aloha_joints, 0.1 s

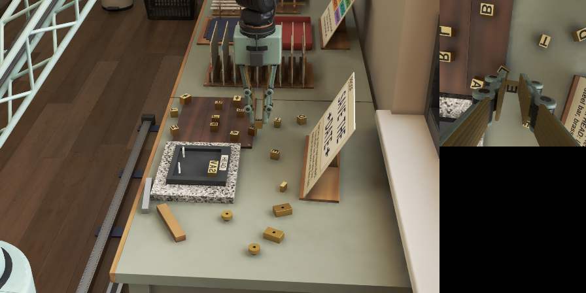R joints 34 44 89 0 46 -38, 753 -486 71, 3 -2 -100, 6 -100 2, 20. Torso joints 54. Base. Camera -830 -664 923, 84 15 -51, 17 -99 -2
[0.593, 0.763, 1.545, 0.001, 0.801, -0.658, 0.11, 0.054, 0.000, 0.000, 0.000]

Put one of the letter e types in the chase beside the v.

[0.603, 0.695, 1.686, 0.000, 0.760, -0.666, 0.06, 0.054, 0.000, 0.000, 0.000]
